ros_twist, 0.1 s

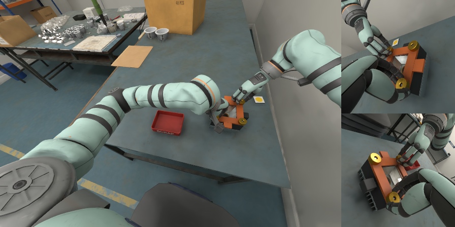R 582 -89 86, -1 1 -100, -55 84 1, 19, tips 13 24 104, 18 56 105, 3 55 105. L 477 -5 85, 0 0 -100, -84 54 0, 19, tips 14 -24 104, 18 -56 104, 3 -56 105. Base. Camera 215 31 464, 49 29 -82, 36 -92 -11

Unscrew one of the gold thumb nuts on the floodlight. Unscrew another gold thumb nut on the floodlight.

right_twist: {linear: {x: 0.001, y: 0.003, z: 0.010}, angular: {x: -0.02, y: -0.02, z: -0.49}}
right_gripper: {position: 0.018}
right_thumb: {thumb_x: -0.004, thumb_y: -0.052, thumb_z: 0.015}
right_index: {index_x: 0.005, index_y: 0.040, index_z: 0.010}
right_middle: {middle_x: 0.000, middle_y: 0.019, middle_z: 0.005}
left_twist: {linear: {x: -0.005, y: -0.001, z: 0.007}, angular: {x: -0.02, y: 0.04, z: -0.49}}
left_gripper: {position: 0.018}
left_thumb: {thumb_x: 0.000, thumb_y: 0.053, thumb_z: 0.011}
left_index: {index_x: 0.005, index_y: -0.029, index_z: 0.005}
left_middle: {middle_x: -0.001, middle_y: -0.024, middle_z: 0.005}
cmd_vel: {linear: {x: 0.000, y: 0.000}, angular: {z: 0.00}}
